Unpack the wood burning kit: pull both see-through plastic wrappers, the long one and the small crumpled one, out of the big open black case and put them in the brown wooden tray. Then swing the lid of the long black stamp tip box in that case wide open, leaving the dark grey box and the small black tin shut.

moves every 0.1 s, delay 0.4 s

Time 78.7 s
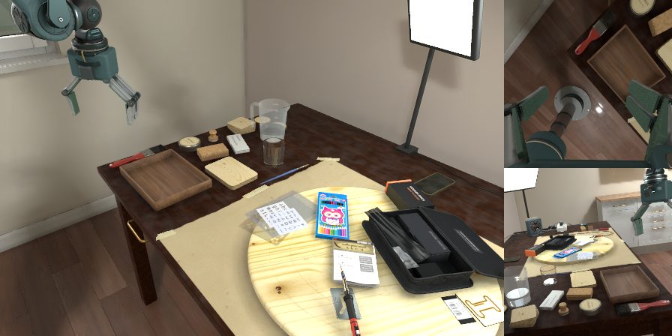C532 R388610499491599511599509492164e341416416

hold
R503500498501499499500
R507499496502498498500
R516499492504496495500
R525499487506493492500
R531499483506492490500
R535499481506492489500
R538499481505492487500
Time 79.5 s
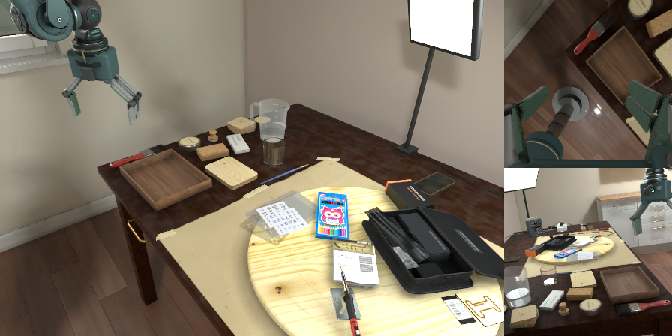C532 R392610497495599514600506496164e341415414

R538498480504492485500
R537499481504492484500
R537499481504493484500
R538500481503493483500
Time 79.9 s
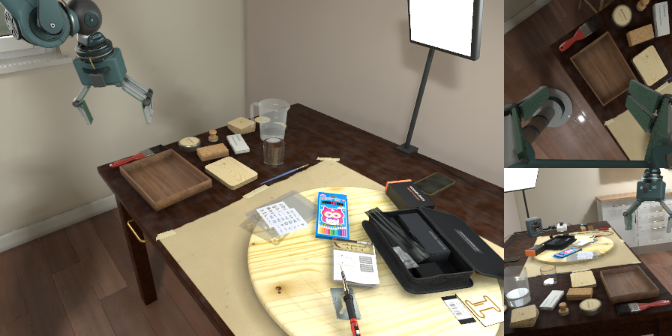C532 R407609489507597523599491509164e343414408

R537500480502493481500
R537500481501494480500
R537499481501495480500
R538499481499495482500
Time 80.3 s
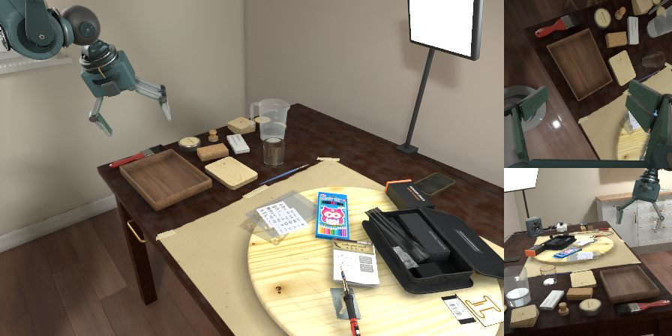C532 R424609480525592532593468520164e347413404

R538500482496495485500
R538500483495495488500
R539499482494495489500
R539499481493495489500
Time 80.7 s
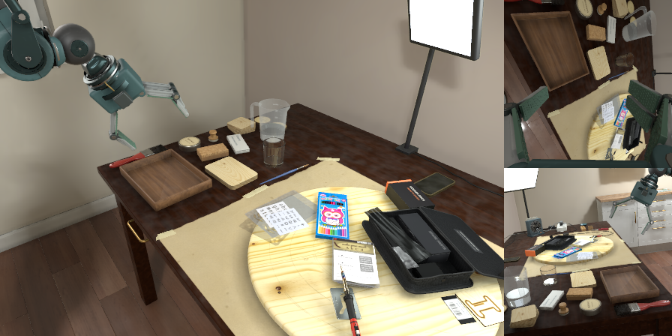C532 R440609472545581537578444527164e355416405

R539499482493495490460
R539500482493496490460
R539499483492496490460
R539499483492496491500
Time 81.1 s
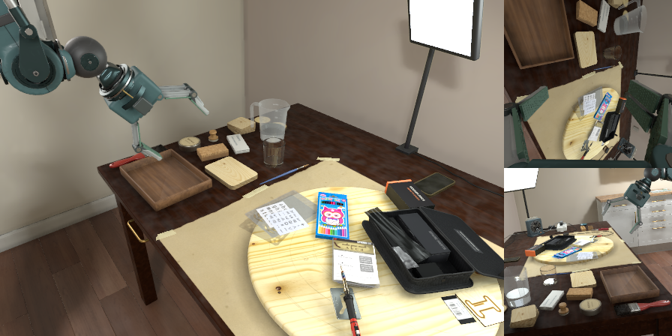C532 R457608464554576536565435539164e363419404

R540499482492496493460
R539499482491495494460
R540499483490495496460
R540498483489496497460
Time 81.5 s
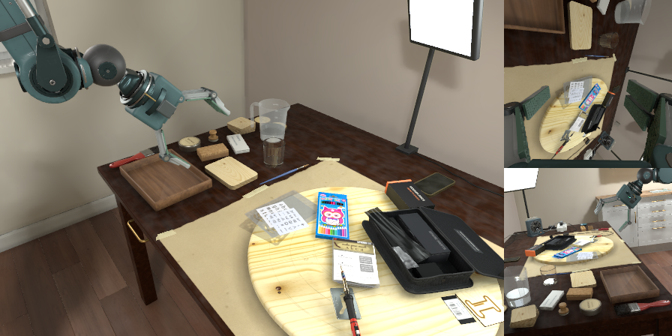C532 R474608456561572533553432551140e371422402

R540498483489496497460
R540498482489495498470
R541498482489494500500
R541497483489494502500
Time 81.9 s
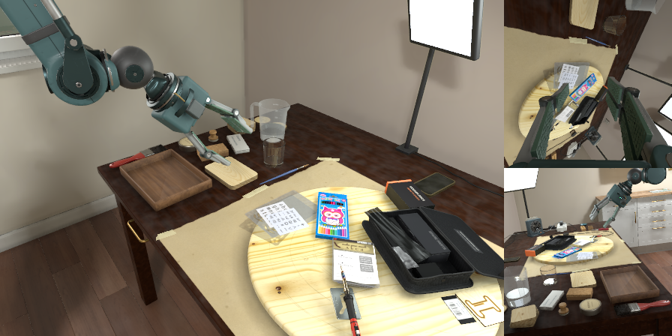C532 R492607448562573528544438565066e376424398

R541498483489495504500
R541498483490494504500
R541497483490494504500
R542498483490493505500
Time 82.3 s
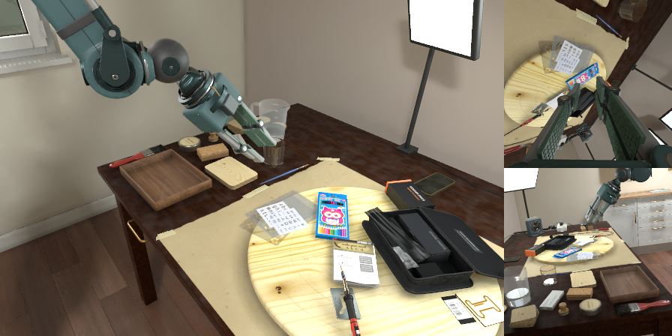C532 R509606441558578522538450578036e381426395

R542498483491493505500
R541498482491493505500
R541498483492492505500
R542499483492492506500
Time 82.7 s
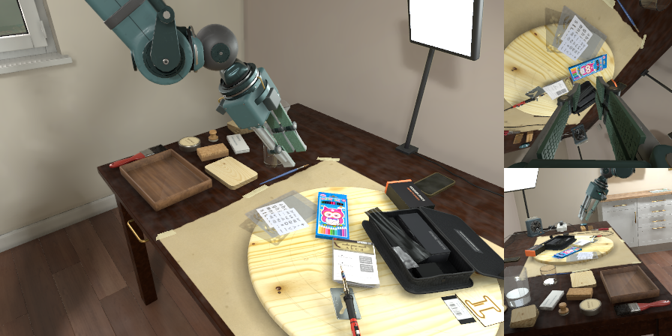C532 R527605433549586515533466588036e388430392

R541498482493492506500
R541498484494492506500
R541499482494492506500
R542499484494492507500
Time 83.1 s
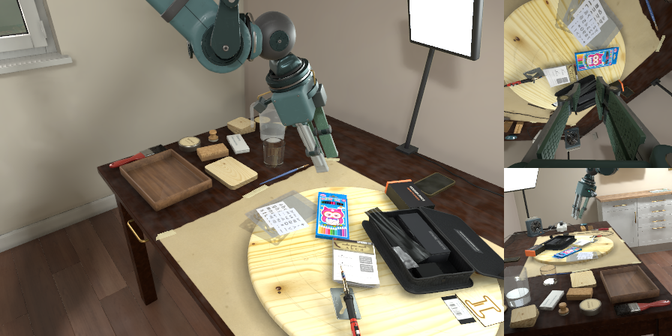C532 R546604425537592510524480595036e399438390

R542499483495491507500
R542500482496491507500
R541500483496491506500
R540499484496491506500
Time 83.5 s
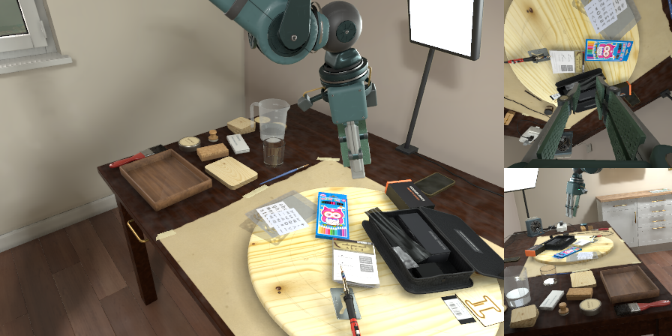C532 R564603418524597505513492599036e412449389

R539500484497491507500
R535501486498491506500
R530502488499491504500
R522501491499493503500
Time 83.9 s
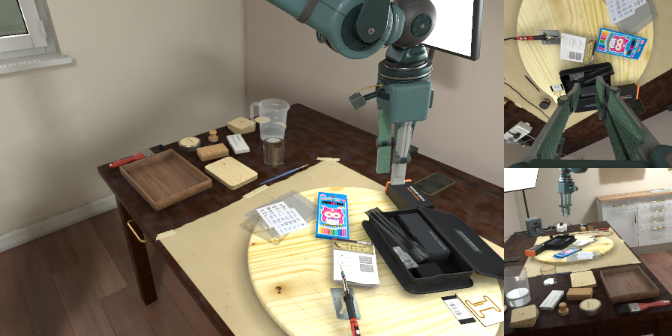C532 R582603409511599502499498600036e428468387

R514503494499495501500
R507502498499497500500
hold
hold
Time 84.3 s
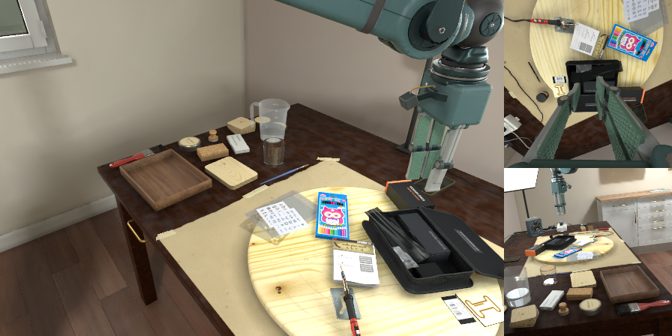C532 R595603404500600500486500599036e440489385

hold
hold
hold
hold
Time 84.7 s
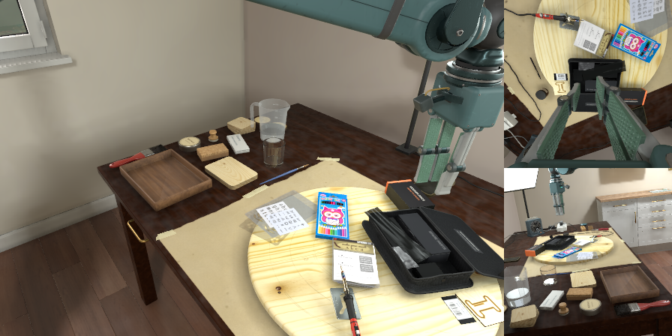C532 R597603403499600500484500599036e442492385

hold
R501500501
hold
hold
hold
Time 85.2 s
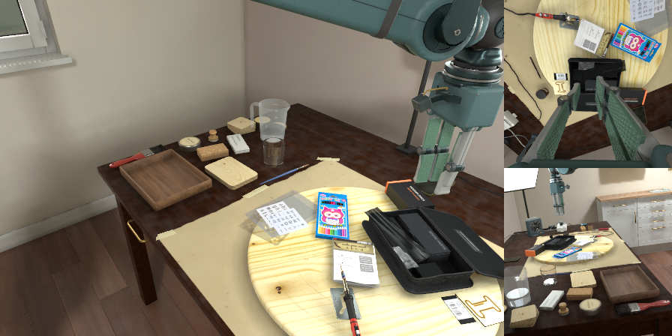C532 R597603403500600500484500599036e442491385

R500501500
R500504500e499502500
R500509500e499508500
R500515500e499514500
R500521500e500518500
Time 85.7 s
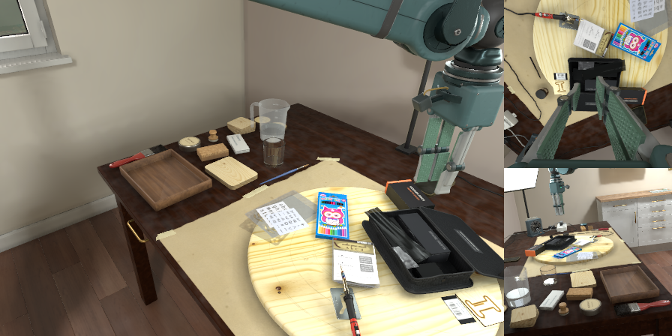C532 R597603403500600500484500599036e442492385

R500520500e500518500
R500518500e499517500
R499516500e499516500
R500516500e499516499
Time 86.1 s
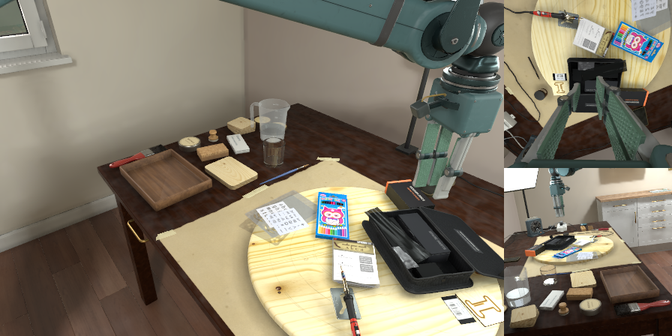C532 R597609403500600500484500599036e442497385

R500514500e499516500
R500516500e499517500
R500518500e499518500
R500516500e499516500
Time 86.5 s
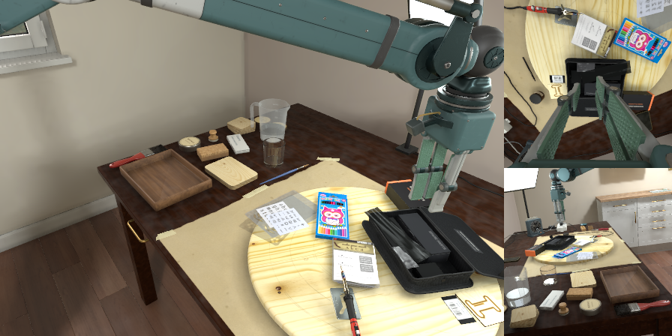C532 R597617403500600500484500599036e442505385

R500516500e499517500
R500517500e500517500
R500517500e499516500
R500515500e500517499
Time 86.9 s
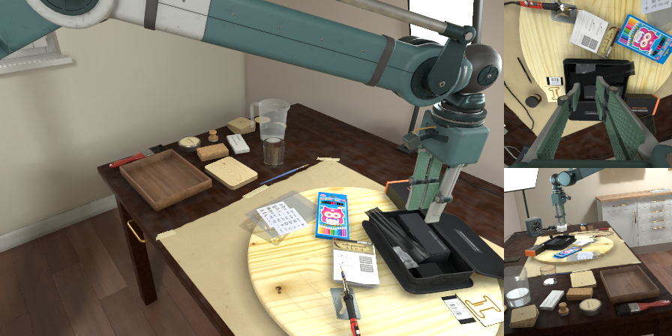C532 R597624403500600500484500599036e442512385

R500516500e499517500
R500518500e499518500
R500517500e500517500
R500515500e499516500
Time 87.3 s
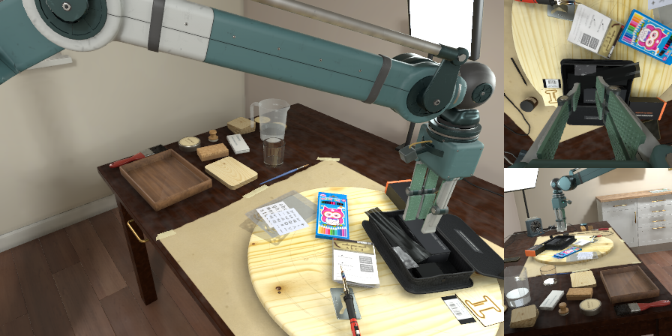C532 R597631403500600500484500599036e442519385

R500510500e499515499
Re499508499
hold
hold
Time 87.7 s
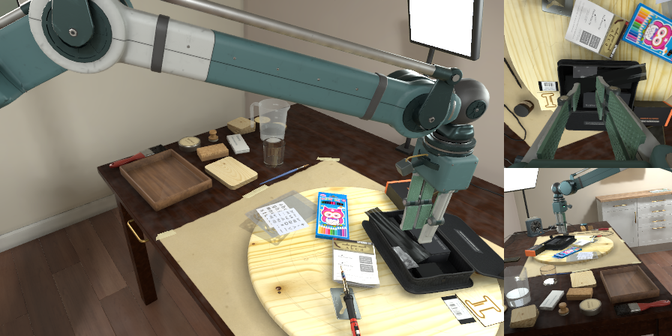C532 R597639403500600500484500599036e442527385

hold
hold
R498506500
R496513500500499500500
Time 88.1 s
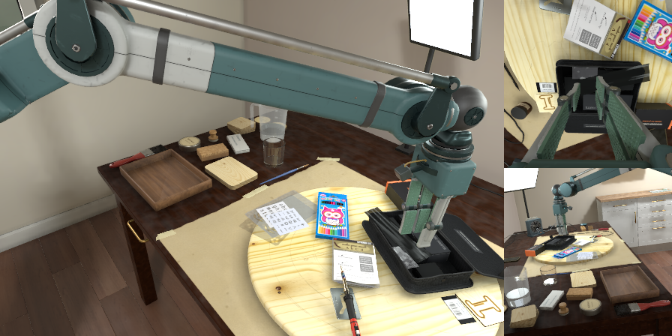C532 R597641403500600500484500599036e442529385

R495517500
R495518500
R497516500
R499513500
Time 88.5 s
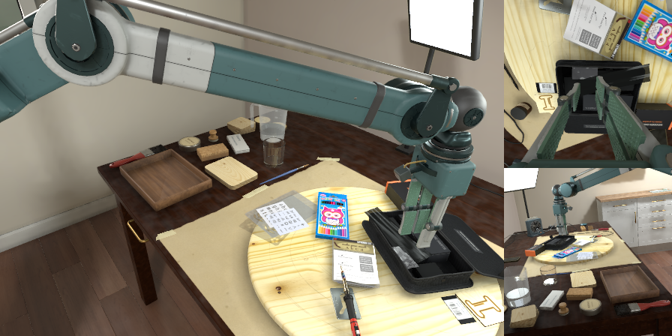C532 R597643403500600500483500599036e442529385

R500511500
R500510500500500500464
R500507500
hold
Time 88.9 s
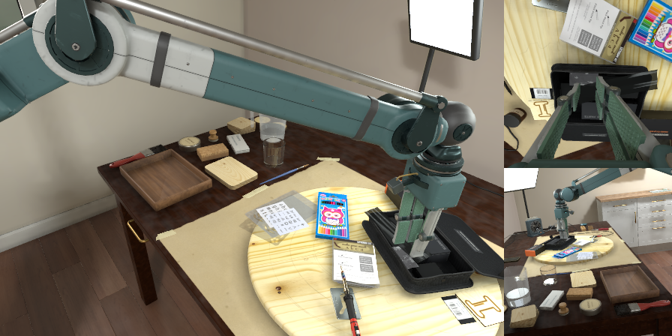C532 R595650403500600500483500599036e442530385

R500506500
hold
R500506499
hold
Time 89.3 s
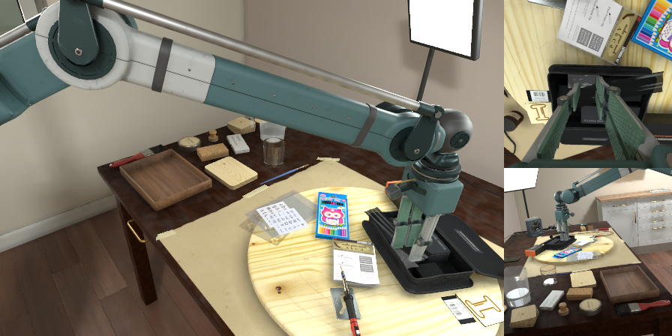C532 R595652403500600500483500599027e442530385

hold
hold
hold
hold
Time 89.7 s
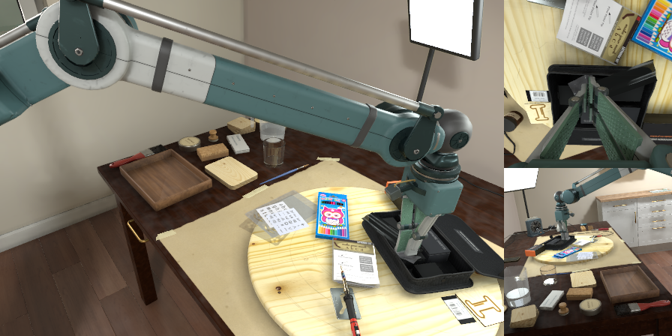C532 R595653404500600500483500599001e442531385

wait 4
R501500500
R501494500
R500484500
R500475500
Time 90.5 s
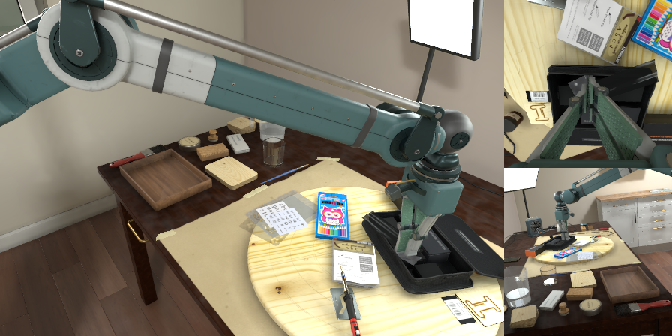C532 R595653403500600500483500599001e443531385

R500471500
R500474500
R500479500
R500486500
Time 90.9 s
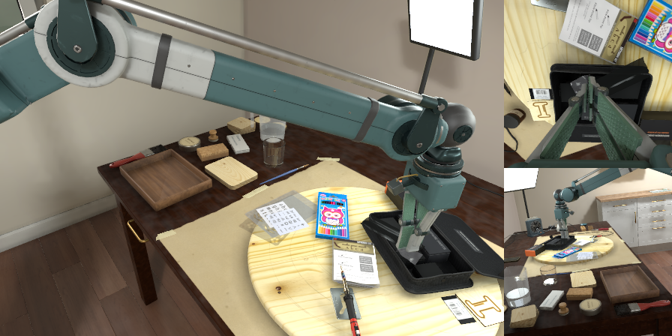C532 R595646403500600500483500599001e441528385

R500493499
hold
R500501500
hold
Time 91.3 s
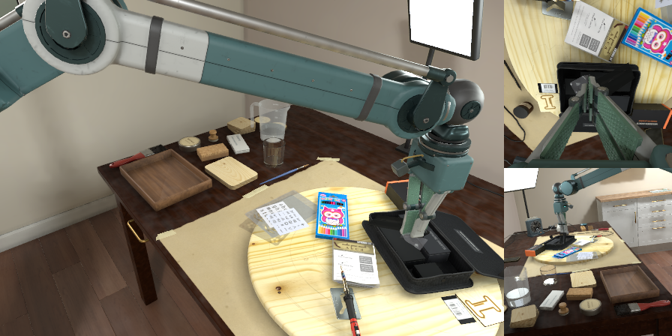C532 R595636403500600500483500599001e440524385

hold
hold
hold
R498494501501501498500
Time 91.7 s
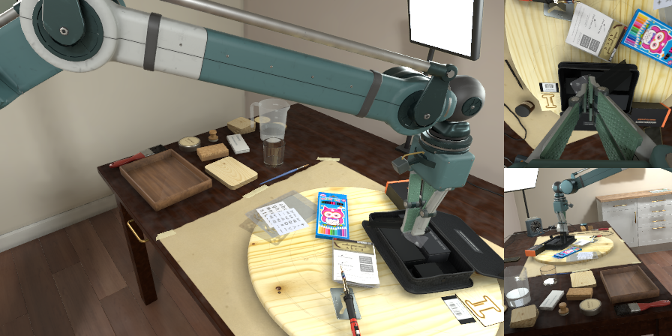C532 R595636403500600500483500599001e439524385

R495488502501502495500
R487483505500502492500
R481484509500502490500
R476482511500502489500
R472485513500503489500
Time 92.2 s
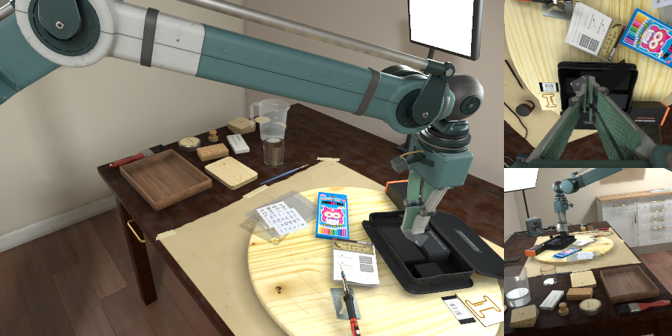C532 R594633404504600500484500599001e436518385

R467487516500503489500
R464488518500503489500
R459489520500504487500
R455491522499504486500
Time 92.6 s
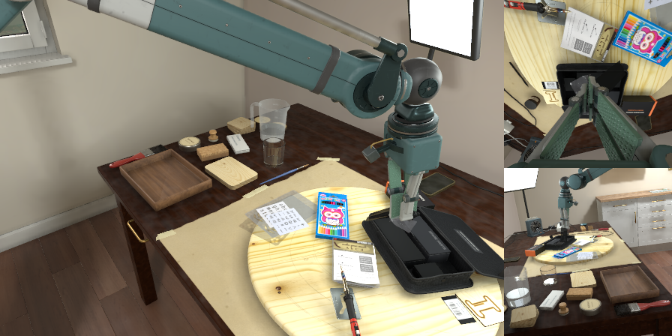C532 R584626409521598500488502599001e421495386

R453494523499504486500
R453496524499504487500
R451497524498504487500
R452498525498504487500
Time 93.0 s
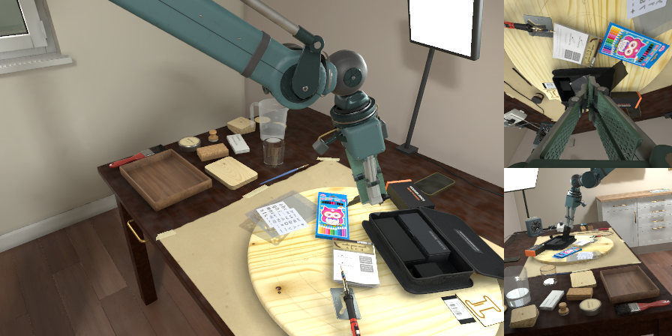C532 R566622417541591498494505600001e400475389

R453500525499504487500
R453501525499504487500
R453502524498504487500
R453503524498505488500
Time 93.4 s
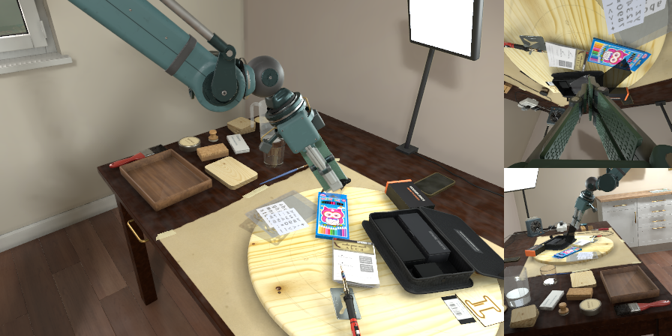C532 R544620428561579493501507600001e382464394

R454503525499505490500
R455504525499504494500
R455504525500504499500
R456505524501504502500
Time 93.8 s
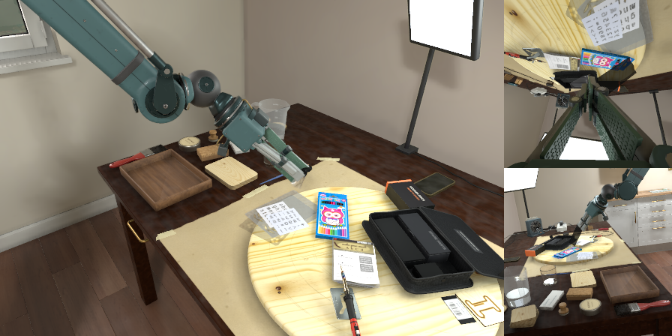C532 R523621439576563488509508599001e373460402

R456506524501504502500
R456506524502504502500
R456507525502504503500
R456508524502504503500
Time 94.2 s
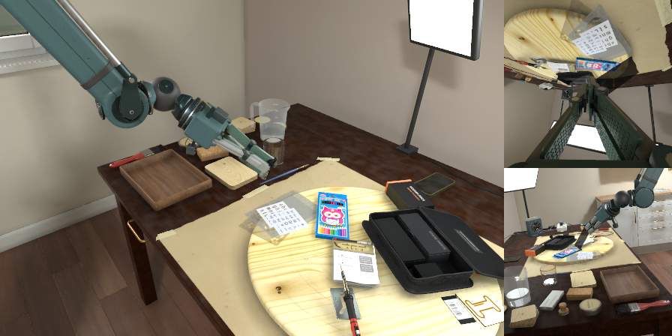C532 R502622450580558484515507599001e366459410

R457510525502503503500
R456510524502503502500
R457512524502504502500
R457513525502504503500
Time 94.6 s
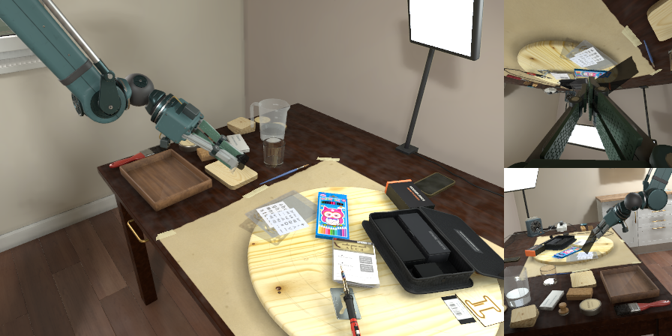C532 R482625461579559482520504598001e358458416

R457515525503503503500
R457516524503503502500
R458519523503504502500
R459521523503504503500
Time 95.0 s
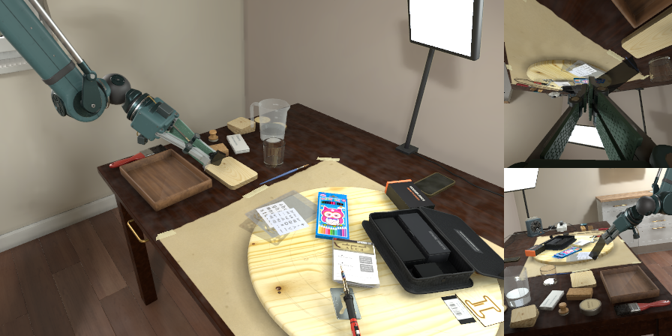C532 R462629471578559480524501597001e352459424

R460524523502504503500
R462526522502504503500
R466530520502504503500
R472531517502504504500
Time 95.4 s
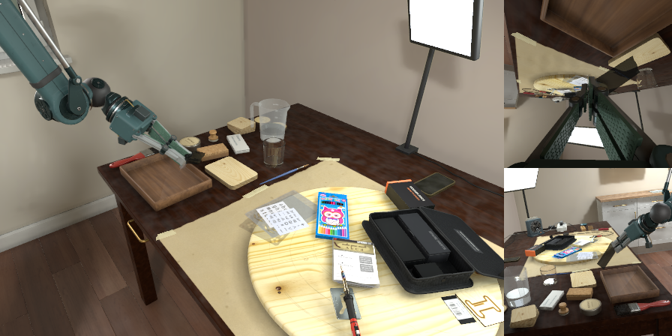C532 R442637481577560480528496596001e347462435

R480531514501505506500
R487529509501506508500
R493525507500506508500
R497520505499505507500
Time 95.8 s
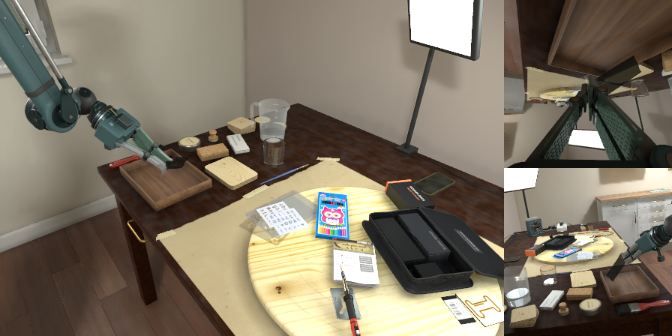C532 R427648489576561478532493594001e344470450

R499514503497505504500
R500508502496504501500
R500504502497502500500
hold
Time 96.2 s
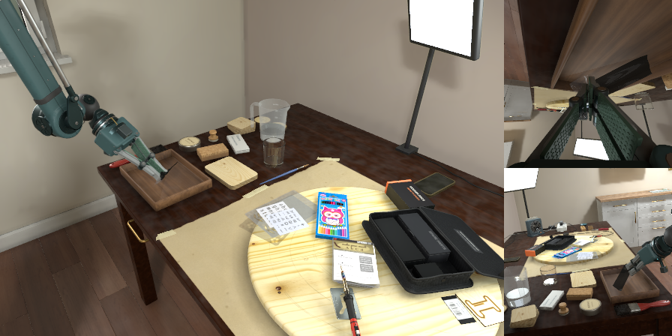C532 R423659492570566473540496592001e346476457

hold
hold
hold
hold
